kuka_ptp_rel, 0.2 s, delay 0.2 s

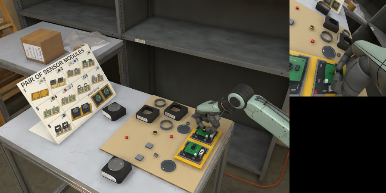R joints 24 -6 113 -7 -71 12, 498 -188 44, 0 0 -100, 81 -58 0, 2, tips 22 40 128, 24 69 131, 8 53 76, -13 52 68. Torso joints 832. Base. Camera 416 696 829, 30 -76 -58, -94 -34 -3

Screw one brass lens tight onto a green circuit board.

PTP_REL {A1 -4.21, A2 1.97, A3 -2.03, A4 -8.50, A5 -6.75, A6 16.11}
GRIP(0.0)
